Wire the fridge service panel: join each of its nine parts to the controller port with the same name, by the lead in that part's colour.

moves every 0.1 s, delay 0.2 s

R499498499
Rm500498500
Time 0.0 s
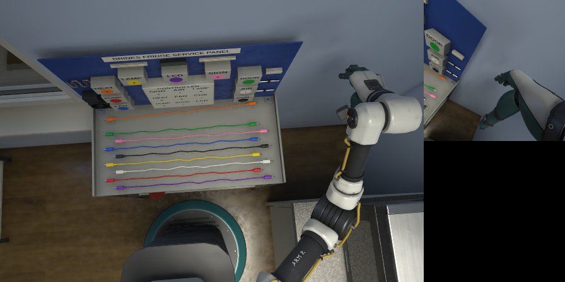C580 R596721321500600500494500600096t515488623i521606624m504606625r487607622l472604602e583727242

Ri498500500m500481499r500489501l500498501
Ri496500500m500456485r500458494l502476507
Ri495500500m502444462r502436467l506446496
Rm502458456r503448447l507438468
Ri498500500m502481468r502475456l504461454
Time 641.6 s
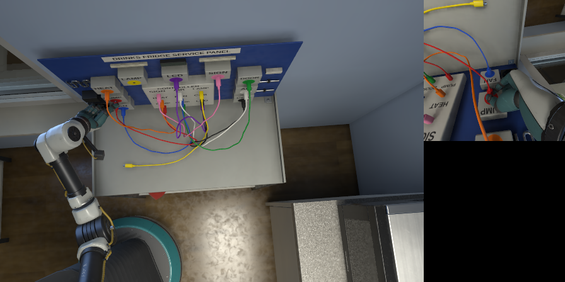C580 R424771331558527577462592496000t525542622i515561626m507545562r490543555l478542551e418765228

R505496510
R503496509
R502495508
hold
hold
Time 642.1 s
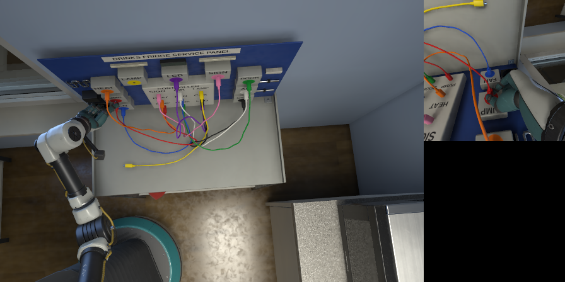C580 R425771331557527577462592496000t525542622i515561626m507545562r490543555l478542551e419765229

R502496504
R502497501
R502497500
R502497499
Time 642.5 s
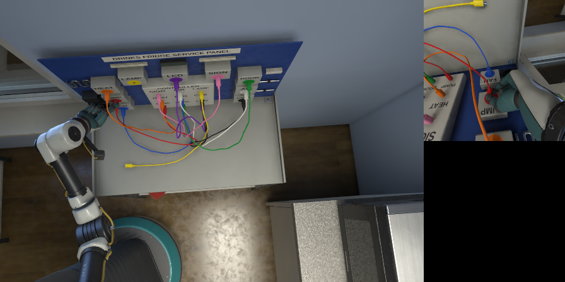C580 R425771331557527577462592497000t525542622i515561626m507545562r490543555l478542551e418765228

hold
hold
R500497499t497521491i506472488
R499498499500500500500t499507497i502490497
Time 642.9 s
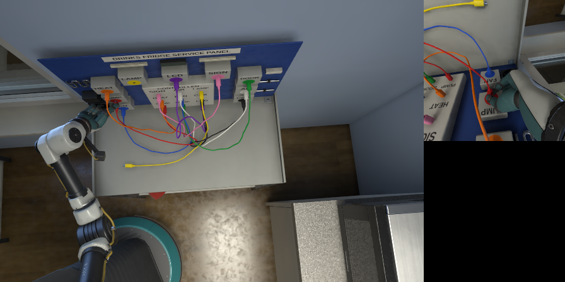C580 R425771331557526578462592497000t524541622i515561626m507545562r490543555l478542551e419766227

R500499498t500499500i500501500
R501500498t500497500i500503500
R501502498t500496500i500505500
R501502498t496492501i500504499m500499505r500498504l500498504
Rt492490501i500502499m500499504l500499503
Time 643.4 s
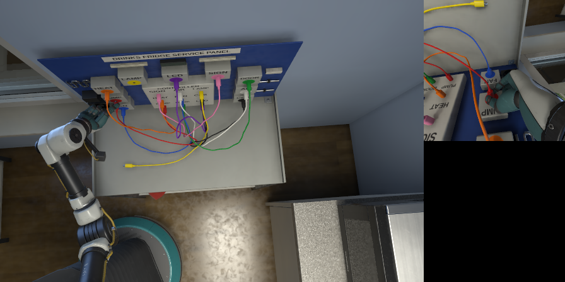C580 R425771330557526578461592497000t524539623i515563627m507545562r490543555l478542551e419766227

Rt492492501i500499499m500499508r500498507l501498506
Rt495497501m500500503
Rr500500502l500500503
Rt499501500m499500502r500500502l500500502
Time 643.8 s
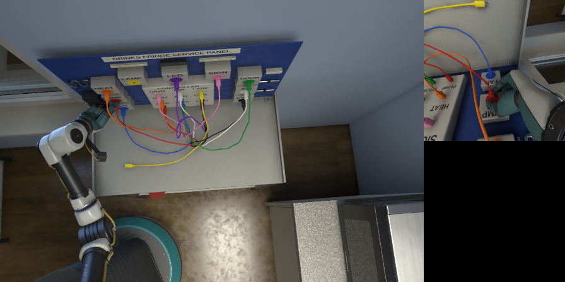C580 R425772330557526578462592497011t517529624i515566625m507544568r490541561l478540555e419767226

R500499497502497500500r500500502l500500502
R501499495506491500500i500499500l501499502
R502500494508488500500m500500502r500500502
R503499494508488500500m500500502
R502499495507490500500m500500502r500499501
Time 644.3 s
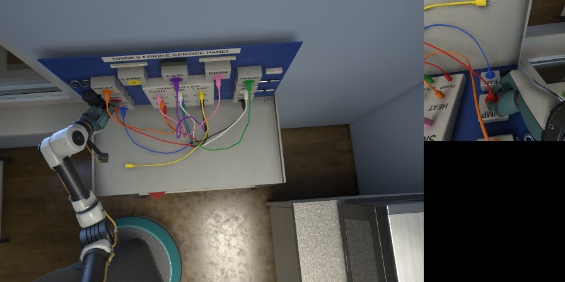C580 R425773330555525580462592498010t515529624i515565625m506543571r490541564l478540558e421768224

R501500496506491500500m500500502
R501500496506491500500
R502499496507491500500
R502499496507491500500
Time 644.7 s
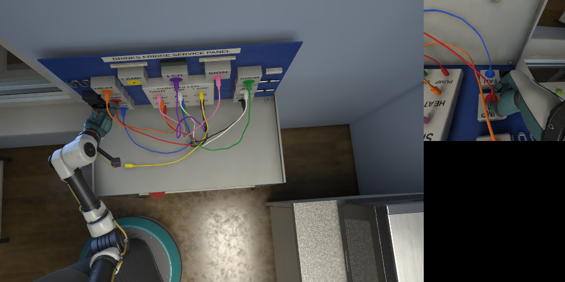C580 R426773328541515590461592502010t515529624i515565625m506543573r490540566l479539559e428773217

R502500496506491500500
R502500496506490500500
R501500496506490500500
R501500497505493500500
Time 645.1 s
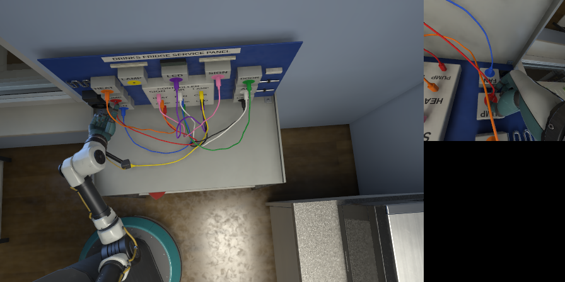C580 R426773328530508595461592505010t515529624i515565625m506543574r490540566l479539559e435775212

R500499498
R499499499501499499500
hold
hold
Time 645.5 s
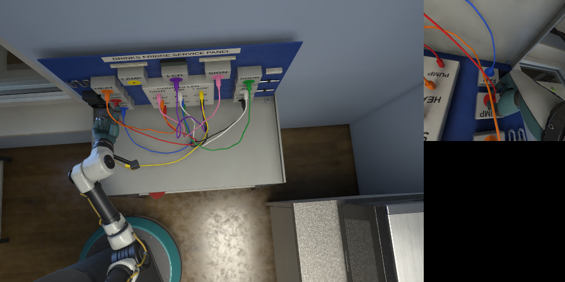C580 R427773327520501598460591507010t515529624i515565625m506543574r490540566l479539559e442776208

hold
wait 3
R499499500
hold
hold
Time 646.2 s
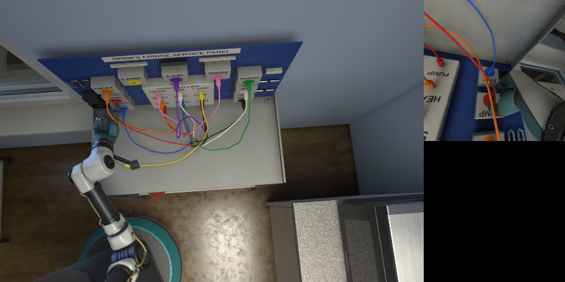C580 R426773327519501598461592507010t515529624i515565625m506543574r490540566l479539559e442776208

hold
R500498499501500501500t500504500i500495500
hold
Ri500495500
Rt500504500i501495500
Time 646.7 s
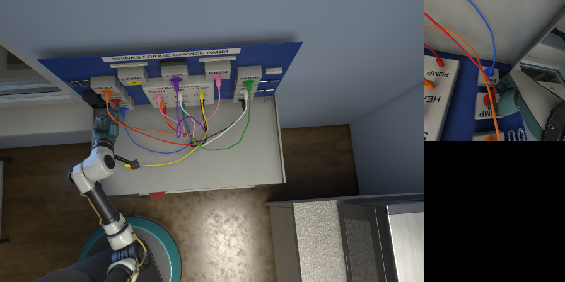C580 R427773327519500598460591508007t515531624i515563626m506543574r490540566l479539559e442776208

Ri500499500
Rt500504500
Rt501513495i503484494m500500499r500500499l500500499
R499499500t503528487i506469485m500500497r500500497l500500498
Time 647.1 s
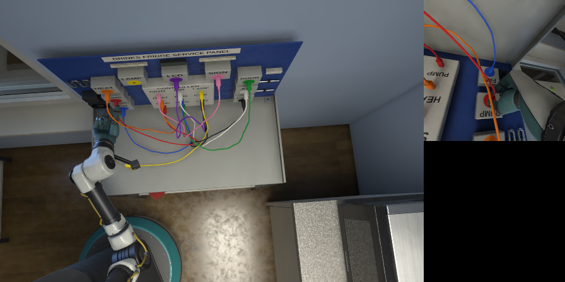C580 R427773327519500598460591508003t516534625i516560626m506543574r490540566l479539559e442776208

Rt505538478i509459474l501500497
Ri508461475m500500497r500500497
Rm500500497r500500497l501501497
R499496499497500500500i509461476m500500497r500500497
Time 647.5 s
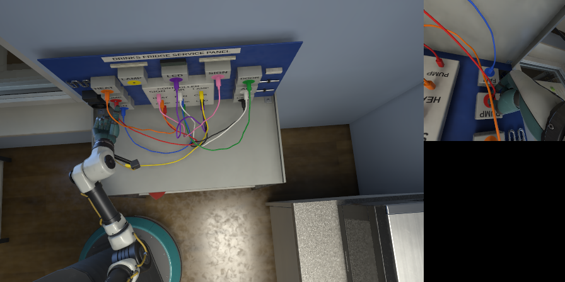C580 R427774327519500598460591508000t516537623i516558625m506543571r490540563l479539557e442776208

R499493499491501500500m500500497r500500497l500500498
R499492500487501499500t505536480m500500497r500500497l500500498
R500492501488499499500
R500494502491497499500i509460475m500500497r500501498l500501498
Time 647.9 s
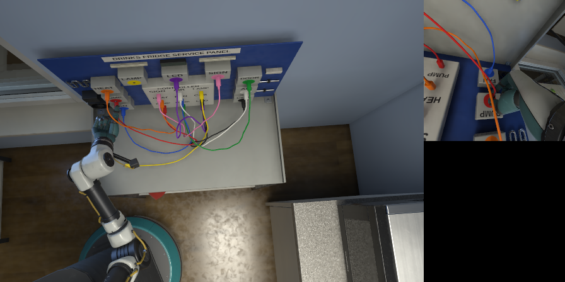C580 R427773327520508598460592501000t515538623i516558625m506544568r490540560l479540554e442775210

R500495504494497500500
R499495505496498500500
R499496506m500501498r499501499l500501499
hold
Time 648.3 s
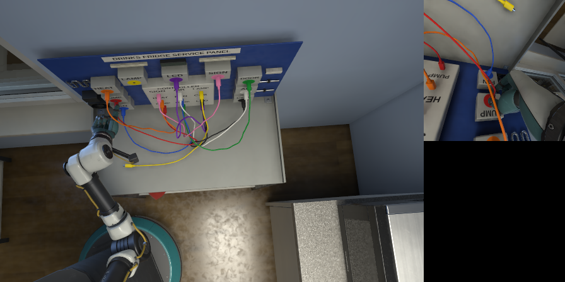C580 R427772327518519597461592489000t516538623i516558625m506544565r491541558l479540552e442772216

R498498506500500500500
Rr500501499
hold
hold
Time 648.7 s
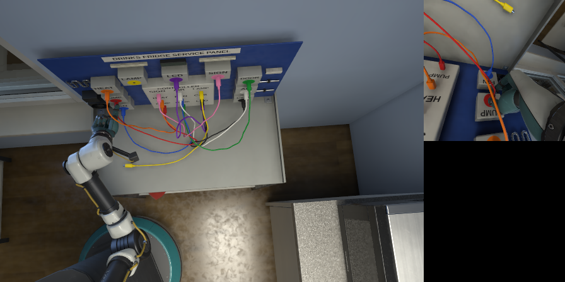C580 R427772327517521596461591487000t516538623i516559625m506545563r490541557l478541551e442772218

R498498507
R497498508
R497498509
R497499510500499500500
R497499511
